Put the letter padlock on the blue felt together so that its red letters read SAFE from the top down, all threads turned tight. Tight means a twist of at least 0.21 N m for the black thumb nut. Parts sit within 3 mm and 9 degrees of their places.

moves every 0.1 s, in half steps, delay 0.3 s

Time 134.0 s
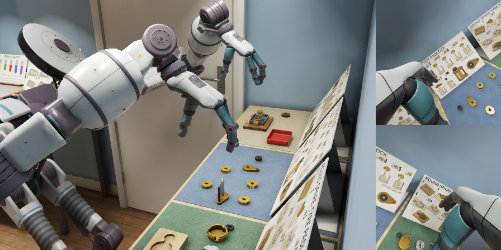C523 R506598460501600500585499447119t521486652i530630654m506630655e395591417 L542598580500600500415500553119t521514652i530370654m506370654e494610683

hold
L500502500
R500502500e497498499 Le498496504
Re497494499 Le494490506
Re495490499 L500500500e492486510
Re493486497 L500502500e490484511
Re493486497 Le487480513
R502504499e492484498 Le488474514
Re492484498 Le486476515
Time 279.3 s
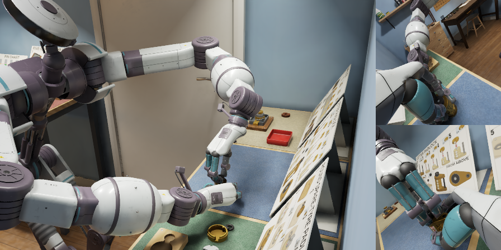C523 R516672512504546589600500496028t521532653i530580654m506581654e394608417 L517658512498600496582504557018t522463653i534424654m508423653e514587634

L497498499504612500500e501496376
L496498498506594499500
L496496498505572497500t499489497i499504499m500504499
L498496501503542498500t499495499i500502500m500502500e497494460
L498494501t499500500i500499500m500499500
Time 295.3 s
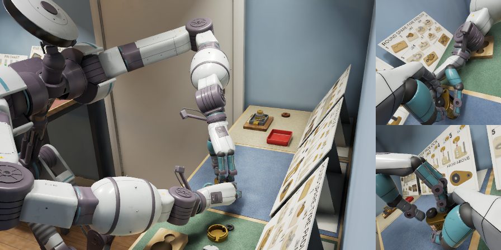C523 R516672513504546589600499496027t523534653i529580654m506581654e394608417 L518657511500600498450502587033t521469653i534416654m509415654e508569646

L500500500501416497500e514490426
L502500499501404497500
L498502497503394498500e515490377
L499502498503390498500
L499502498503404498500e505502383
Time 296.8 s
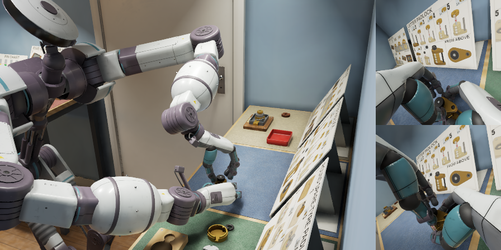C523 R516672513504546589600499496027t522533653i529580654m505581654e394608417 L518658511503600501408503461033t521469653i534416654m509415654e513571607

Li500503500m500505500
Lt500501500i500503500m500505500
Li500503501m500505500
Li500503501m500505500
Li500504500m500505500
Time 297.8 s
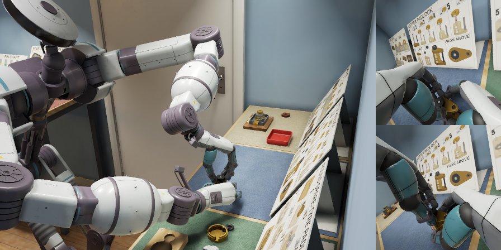C523 R516672513504546589600499496027t522533653i529580654m505581654e394608417 L518658511503600502408504461021t521468653i534426655m509426655e513571606

Lt502476494i498511496m499513495
Lt502477494
hold
Li497511496
hold
hold
Rt500532489i501480494m501490497
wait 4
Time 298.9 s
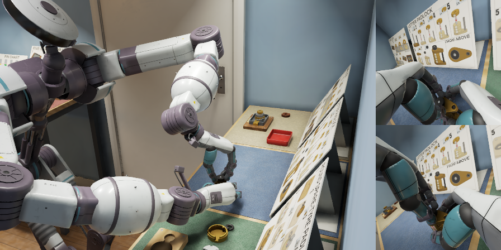C523 R516672513504546589600499495026t522533653i531579654m505581654e394608417 L518658511503600502408504461017t521466653i533427655m509428654e513571606

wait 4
L499500498500514500500
L499500498500528500500e498490520
L499500498500534500500
L499502498500534500500t501476493i498512495
L500502500500534500500t500473492i498514495m499512495
L500502500498534501500t499470490i498516494m499512494e497492539
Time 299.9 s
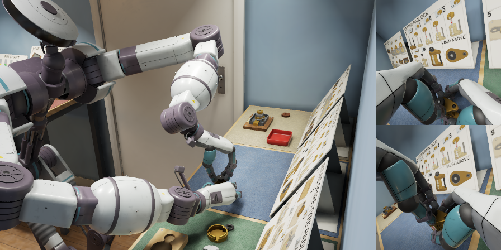C523 R516671513505546589600499495026t522533653i531578654m505581654e394607417 L518658511504600501404504473017t523466653i533427655m509429654e513569610

L500502500498536501500t497469489i497517494m499512494
L499502498500536500500
L501502497500534500500t495470489
L501502497498534501500
L500502500498526501500
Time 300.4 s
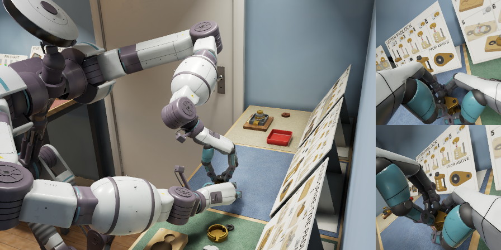C523 R516671513505546589600499495026t522533653i531578654m505581654e394608417 L517658511504600500400504505015t528464653i534426655m509430654e513568620

L500502500500518500500t494471490i497519493m499509496
L501502497500514500500
L500502496498512501500
L499500498498512501500t493471489e498496515
L499502498500512500500
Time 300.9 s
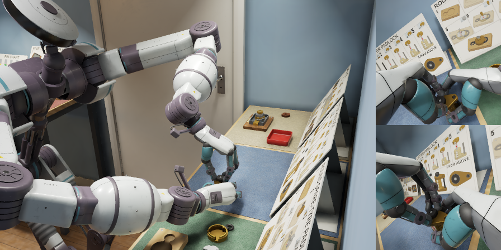C523 R516671513505546589600499495026t522533653i531578654m505581654e394608417 L518658511504600500404504527014t527464653i534425655m508432653e512569627

L501502497500514500500t492471489m501507496
L501502497500514500500
L499502498500514500500t491472489i496520492
L499502498500512500500
L499502498500512500500
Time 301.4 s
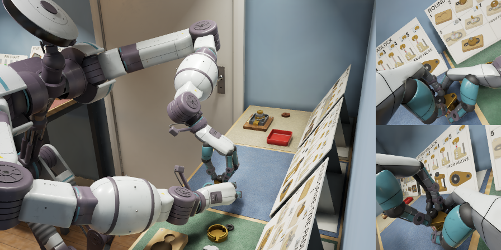C523 R516671512505546589600499495026t522534653i531578654m505582654e394608417 L518658511504600499407504538014t526463653i535425656m508432653e512569631

L499500498500514500500
R500500500500500500500 L500500500500496500500t491471489m500507497
hold
hold
R499500498
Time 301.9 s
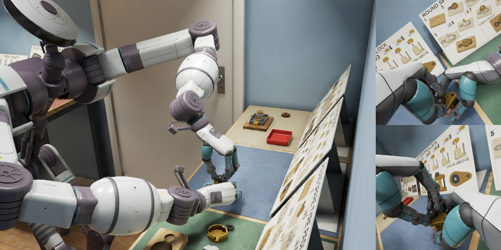C523 R516671513505546588600499495026t521534653i531578654m505582654e394608417 L518658511504600499411504545015t525464653i534424655m508432653e512570633

hold
Lt503486497i498511497m500503499
Rt502532489i498483494m501490497 Lt509505502i500499500m500498501
Lt513509503i500498500m500496501
Lt512508503i500498500
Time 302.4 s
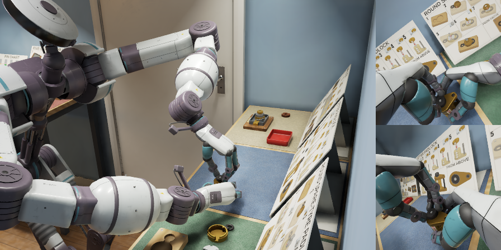C523 R516671513505547588600499495026t520533653i531577654m505582654e394607417 L518658511504600499409504541003t508454648i534426655m508434652e512570632

Lt510505502i500499500m500497500
Lt505502501i500499500m500497500
Lt504504500i499496500m500494501
L501500497t502508500i499490499m500485501
Rt503532489 Lt501510500m500481500
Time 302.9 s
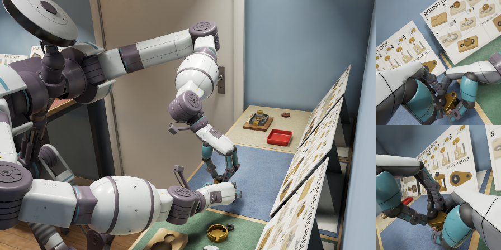C523 R516671513505547588600499495026t521533653i530578654m506582654e394607417 L518658511504600499409504542019t520466652i535422656m508430653e512570632

Lt499505500i500495499m500488500
Lt499500501i500499500m501497501
Lt499497501
Lt499496500
Lm500501500
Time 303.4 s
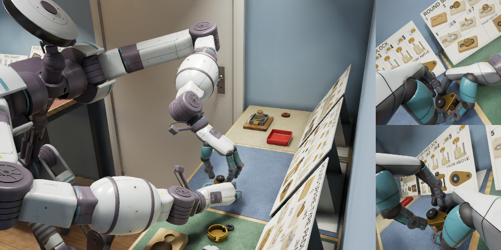C523 R516672513505547588600499495026t521533653i530578654m506582654e394607417 L518658511504600499409504542042t522475653i534413654m508411654e512570632

L500498500500490500500t500497500i500502500m500502500
L499492498498466501500t500496499m500502499e503490461
L500492496498440501500t500500501m500501500e506488431
L500498496500416500500t500499500m500501500e507494398
L498504497502410499500t500495499i499503499m500503499
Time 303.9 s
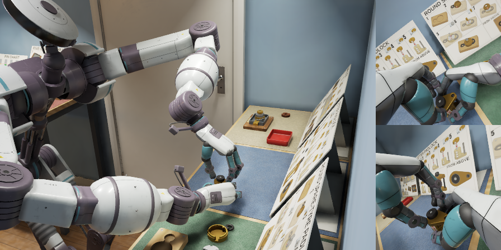C523 R516672513505547588600499495026t521533653i530578654m506582654e394607417 L518658511504600499407504536035t521470653i534414655m509414655e512569629

L498508497504422500500t500499500i499500500m499500500e504510409
L499508498504446500500i500499500m500499500e502510436
L498504501503474498500t500502501e499504463
L498500501502492499500t500501500
hold
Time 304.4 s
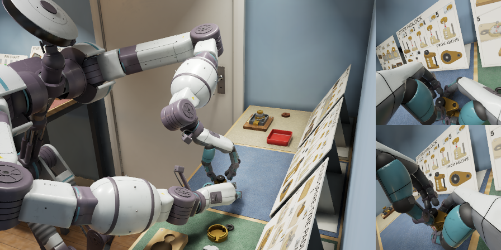C523 R516672512505546588600499495026t521534653i530578654m506582654e394607417 L518658510503600500405503468031t521468653i533416654m509416654e513571608

Rt504532489i499482493
hold
Lt500498500i500501500m500501500
L500500500t500495500i500504500m500505500
Li500505500
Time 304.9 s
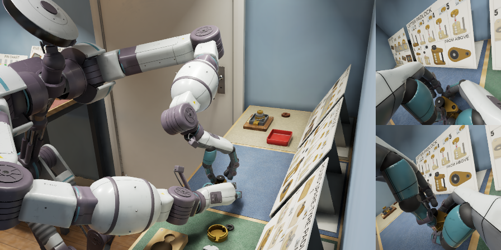C523 R516672512505547588600499495026t521534653i529578654m505582654e394607417 L517659511503600501408503461033t521469653i534415654m509415654e513571606

Lt500499500i500505500m500505500
L503500501t500501500i500505500m500505500
Li500505500m500505500
Li500505500m500505500
Li500505500m500505500
Li500505500m500505500
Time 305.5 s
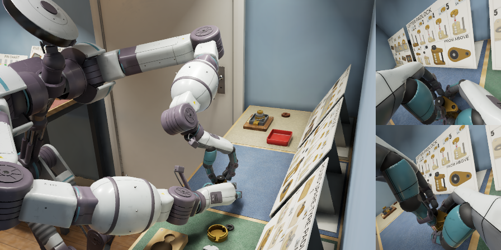C523 R516672512505547588600499495026t521534653i529578654m505582654e394607417 L518659511503600501408503461024t521468653i534423655m509423654e513571606

Lt500498500i500501500m500501500
Lt501487497i499504498m499504498
L497502499t503475493i498509496m499509495
Lt504466489i497514495m499514493
L500500500i497515494
Li497516494
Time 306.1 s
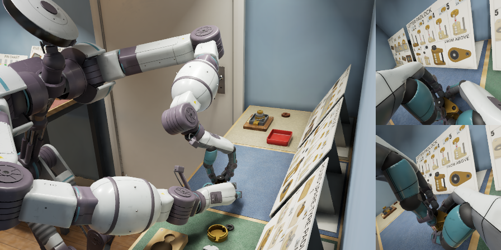C523 R516672512505547588600499495026t521534653i529578654m505582654e394607417 L518659511503600501408503461019t521467653i534427654m509427654e513571606

Lm499514494
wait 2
L500500500502514499500
L499500498502528499500
L500500500500534500500
L500502500500534500500e500494535
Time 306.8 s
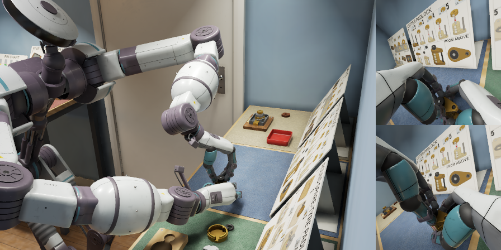C523 R516672512505547588600499495026t521534653i529578654m505582654e394607417 L518659511503600501407503462016t521465653i534427654m509428654e513571607

L500502500500534500500
L499500498498536501500t499469489m499512494
Rt505532489m501489497 L500502500498536501500e498498543
L500502500499536498500
L500500500499536498500t495470490m499510495
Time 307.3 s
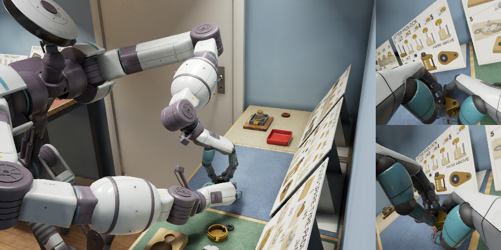C523 R516671512505547588600499495026t521534653i529578654m505582654e394607417 L518659511504600501400504493016t526465653i534426655m509430654e513570616

L499500498498534501500
L500502500498526501500t492470489i497519493e496496533
L499500503500518500500
L499500503500514500500t492471489
L501500502500512500500
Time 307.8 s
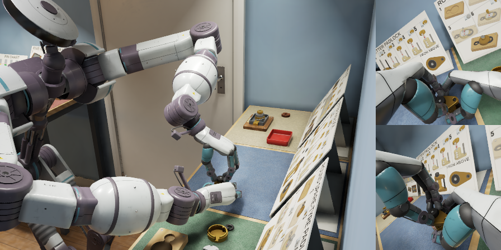C523 R516672513505546588600498495021t521537652i529576653m506581654e394608417 L518659510504600499403504525015t527463653i534425655m508430654e512569626

L499500503500512500500
Rt505526491m501489496 L499500503500512500500
Lt492472490
hold
Lt491472490i497519493
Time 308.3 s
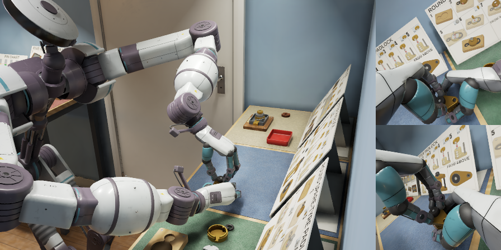C523 R516672513506546588600498495019t522539651i529576653m506581654e394608417 L518659510504600499407504536016t526463653i534425655m508429654e512569629

hold
L500500500500500500500
hold
Rt502524492i500486496m500489497
Lm500513493
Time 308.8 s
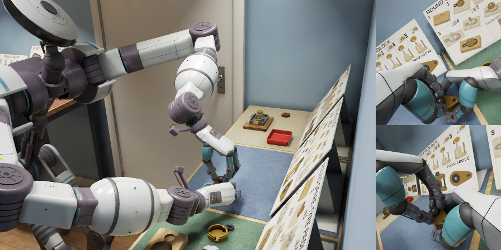C523 R516672514505546588600499495011t524543650i529572652m507577653e394608417 L518658510504600498407504537016t521463653i534425655m508428654e512570630

Lt497477492i497515494m500512494
Lt499490497i499507498m500505498
Lt499500500i500499500m499500500
Rt501524491i501484495 Lt500501500
Lm500499500
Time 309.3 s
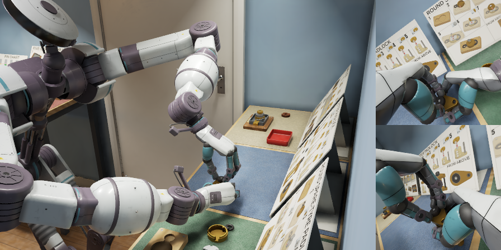C523 R516672513505546589600499495010t524544651i528573653m507576654e394608417 L518658510504600498407504537016t520463653i535425655m509427655e512570630

Lt500501500i499501500
Lt500502500i499499500m500497500
Lt500506500i499494499m500493500
Lt501508500i499490498m500488499
L498500501t501505501i499491499m501490500
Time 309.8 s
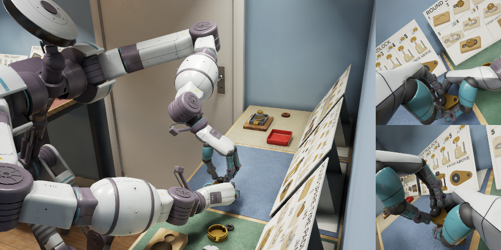C523 R516672513505546589600499495009t523544651i530572653m507576654e394608417 L518658510504600498407504537021t520465653i535421656m508426655e512570630

Rt503522491m499490495 Lt501501500i499492499
Lt501499500
L500500500500498500500t501497500i500495501m500501500
L501496502500482500500i500500501
L501490502500458500500e503488454
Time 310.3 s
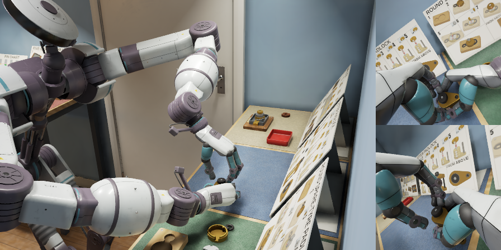C523 R516672512505546589600499495008t522545650i530572653m506575654e394608417 L517658510504600498407504537037t521471653i533412653m509414655e512570630

L500494500503432501500i500502501e506490420
Rt503517494i499489496m500492496 L499500498503414501500i500503501
Rt503512497i499492498m500493497 L499506498502418499500t500499500i500499500m500501500e505510406
L497508499502432499500t501500500i500502500m501500500
L498506501503458498500t501500500m500499500
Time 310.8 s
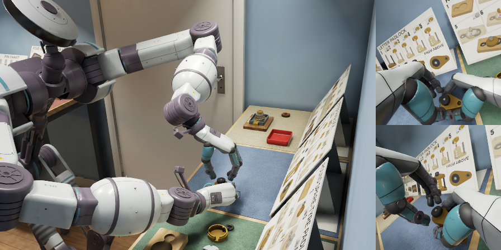C523 R516672512505546589600499495007t521545650i529571653m506575654e394608417 L518657511503600500400503493034t521469653i533413655m509415654e513569617

Lt500501500m500499500
hold
hold
Rt502516495i501489496m501493497
Rt502520492i501486494m501491496
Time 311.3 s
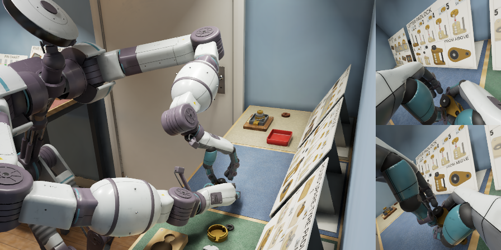C523 R516672513505546589600499495003t523547650i529569653m506572652e394608417 L518659511503600502408504461033t522469653i533415655m509415655e513571606

Rt502521491i500485494 L498498501t500499500
Rt502521492m500492497 L498498501498498501500i500501500m500501500
L498498501t500496500i500505500m500505500
Ri500487495m500495498 Lt500495500
Rt503519493i500486495m500495498 Lt500495500i500505500m500505500
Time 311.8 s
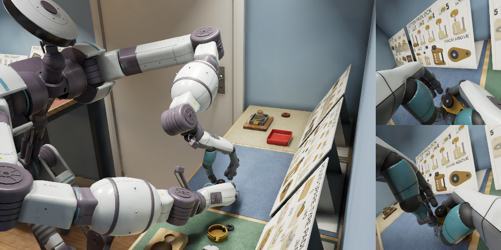C523 R516672513505546589600499495000t522551649i529566651m507567651e394608417 L517659511503600501408504461033t522469653i533416655m509415654e513571606

Lt500496500i500505500m500505500
Rm500495498 Lt500496500i500505500m500505500
Rt503520492i501485494m500495498 Lt500496500i500506500m500505500
Lt500496500i500506500m500505500
Lt499496500i500506500m500505500
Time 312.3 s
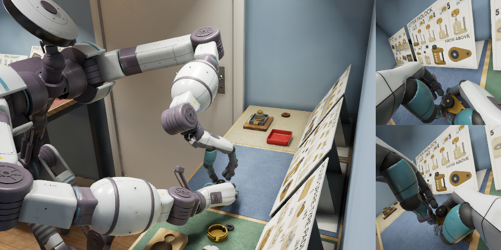C523 R516671513505546589600499495000t522551649i528566652m507566651e394608417 L517658511503600501408503460018t522462653i533423655m509423655e513571606

Lt500495500i500506500m500505500
Lt500495500i500506500m500505500
Lt500495500i500505500m500505500
Lt500495500m500505500
Ri498485494 Lt500495500
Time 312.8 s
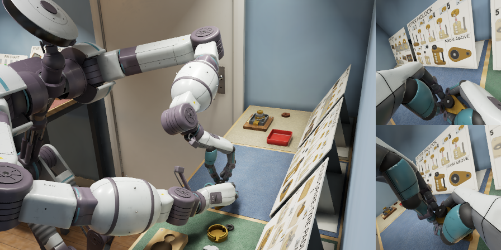C523 R516672513505546589600499495000t522551650i531565652m507565651e394608417 L517658511503600501408503460004t521456653i533432655m509431655e513571606

Lt500498499i500502499m500501499
Lt501490497i499505498m499505498
Lt502480492i498510496m499510495
Lt502479492i498510496m499510495
Lt501488496i499506498m500505498
Lt500496499i499505499m500501499
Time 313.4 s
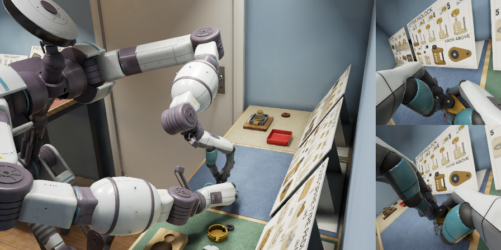C523 R516672513505546589600499495000t522551650i529565652m507564651e394608417 L517658511503600501408503460000t522449653i533437654m509437654e513571606

Lt500501500i499502500m500499501
hold
hold
Li500502499
Li500500499
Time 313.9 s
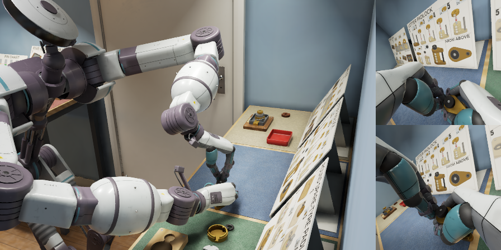C523 R516672513505546589600499495000t522551650i529565652m507564651e394608417 L517658511503600501408503460000t521450653i534438655m509437654e513571606

Li500502499m500501499
hold
Li499500500
Li499502500
Lt500497500i499500500
Rt503521491i500484493m500497499 Li500501499
Lt500501500i500498499m500496501
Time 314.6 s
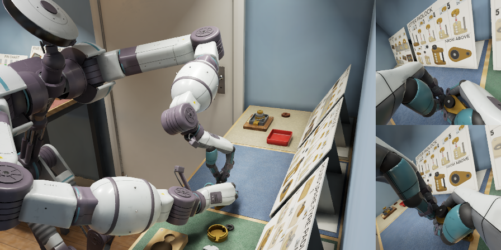C523 R516672513505546589600499495000t522551650i529565652m507564650e394608417 L517658511503600501408503460000t522450653i534437655m509437654e513571606

Lt500510500i501487501m500487501
Lt500518500i502478500m500485500
Lt500518500i500482499m500482500
Li500485499m500487500
Li499492500
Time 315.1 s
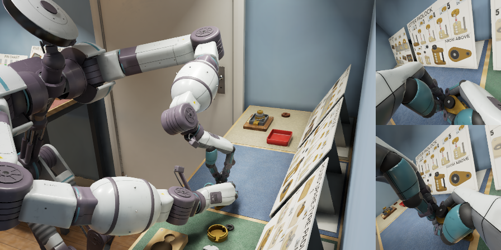C523 R516672513505546589600499495000t522551649i532564652m507564651e394608417 L517658511503600501408503460010t521459653i534429655m509427654e513571606

Li500496500
hold
hold
Rt504521492i497484493 Lt500498500i500501500m500501500
Lt500497500
L503500501t500499500
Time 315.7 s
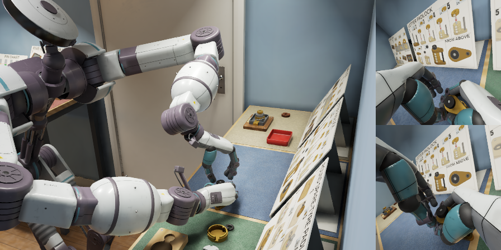C523 R516671512505546589600499495000t522552650i531564652m507564651e394608417 L517658511503600501408503460035t521470653i534414655m509414654e513571606

hold
Lm500501500
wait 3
Lt500498500i500503500m500502500
L502500499502500499500t500495500i500505500m500505500
Li500505500
Rt505522491i498482492m500497500 Lt500496500i500505500m500505500
Lt500496500i500505500m500505500
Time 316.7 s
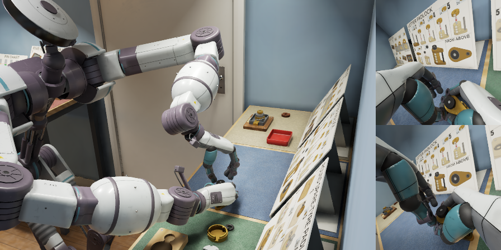C523 R516671512505546589600499495000t522552650i531565652m507564651e394607417 L518659511503600501408503460031t521468653i534416655m509416654e513571606

Lt500496500i500505500m500505500
Ri503483493 Lt500496500i500505500m500505500
Rm500497498 Lt500496500i500505500m500505500
Lt500496500i500505500m500505500
Ri499481492m500496497 Lt500496500i500505500m500505500
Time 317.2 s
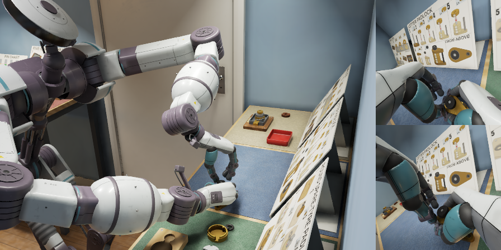C523 R516671512505546588600499495000t521551650i527565652m507563652e394607417 L518659511503600502408504460015t522461653i534425655m509425654e513571606

Lt500496500i500505500m500505500
Lt500496500i500506500m500505500
Lt500496500m500504500
Lt500496500
Lt499495500
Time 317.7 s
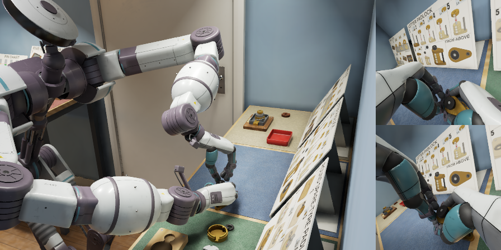C523 R516671513505546589600499495000t522552650i530565653m506562650e394607417 L518659511503600502408504460002t522455653i534433655m509433655e513571606

Lt499497500
Lt500493497i499504498m500504498
Lt502484494i498509497m499508496
Lt503473488i497514494m498513493
Lt503479492i497510496m499510495
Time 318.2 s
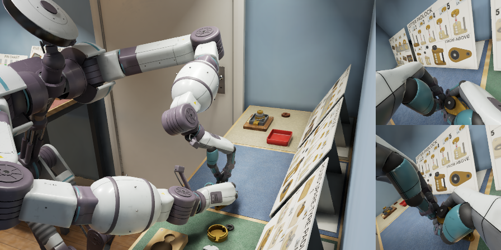C523 R516671513505546588600499495000t522552650i530565653m506562650e394607417 L518659511503600502408504460000t521449652i533437654m509437654e513571606

Lt502485494i497507497m500507497
Lt501494497i499499499m500499499
Lt500511500i500492500m500486501
Rm500495498 Lt500522501i502481501m500479501
Lt500524502i501479501m500483501
Li501484501m500487501
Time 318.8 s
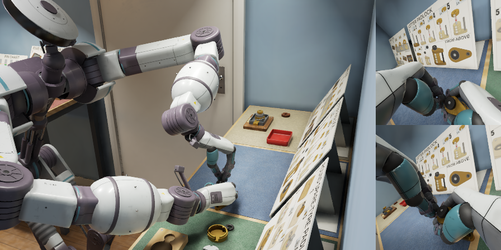C523 R516671513505546588600499495000t522552650i530565653m506562650e394607417 L518659511503600502408504460000t521447652i533436654m509436653e513571606

Lt500506500
Lm500496500
Lt500499500i499500499m500499499
hold
Lt500498500i499501500m500502500
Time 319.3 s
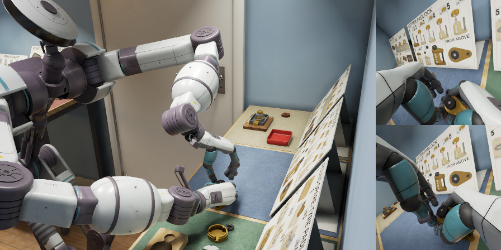C523 R516671513505546588600499495000t522552650i530565652m506562651e394607417 L518659511503600502408504460036t521471653i534414655m509413654e513571606

Rt505521492m501495497 Lt500497500i500502500m500501500
L503500501t500499500i500500501
Lt500498500i500501500m500501500
Lt500501500
hold
Lt500501500
Lt500499500i500502500m500501500
Lt500496500i500505500m500504500
L501498502498502501500i500505500m500504500
Lt500496500i500505500m500504500
Lt500497500i500505500m500504500
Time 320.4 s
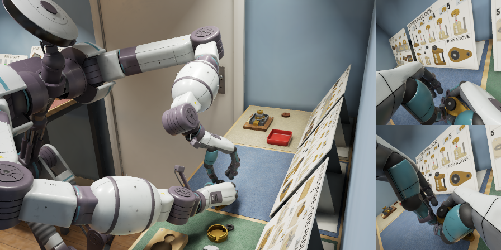C523 R516671513505546588600499495000t522551650i530564652m507562650e394607417 L518659511503600502408504460031t521468653i534417655m509416654e513571606

Lt500497500i500505500m500504500
Lt500497500i500505500m500504500
Lt500496500i500506500m500504500
Lt500496500i500506500m500504500
Ri499482492m500495497 Lt500496500i500506500m500505500
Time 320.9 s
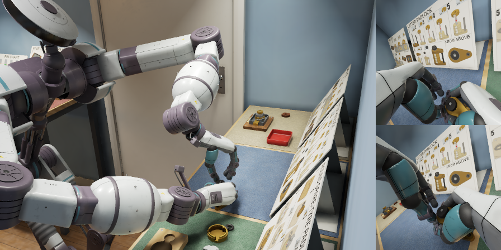C523 R516671512505546588600499495000t522551650i530564652m507561650e394607417 L519658511503600501408503461019t522463653i534425655m509423654e514571607

Lt499496500i500506500m500505500
Lt499496500m500505500
Lt500496500m500505500
Lt500496500m500505500
Lt500496500i500501500m500504500
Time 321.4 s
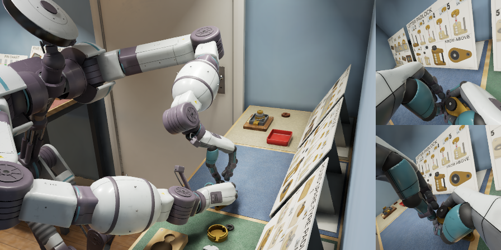C523 R516671512505546588600499495000t522551650i530564652m507561650e394607417 L519658511503600501408503461005t521457653i534433655m509429654e514571607

Lt500496500
Lt500496500
Lt500497499i500502499m500502499
Lt501488496i498506497m499506497
Lt503478491i497511495m499511494
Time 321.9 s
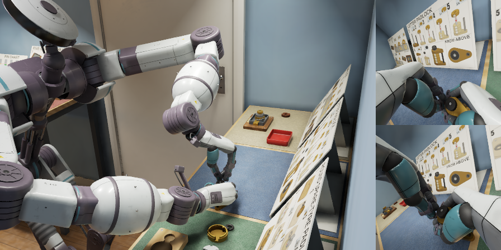C523 R516671512505546588600499495000t522551650i530564652m507561650e394607417 L519658511503600501408503461000t521451653i534436655m509435654e514571607

Rt506521491m500494496 Lt502484494i498508497m499508496
Lt502489496i499505498m500505498
Lt501498498i500499499m500498499
Lt500512500i501488501m500487501
Lt499522501i502479501m500481501
Lt499522502i500484501m500480502
Lt500513501i499487500
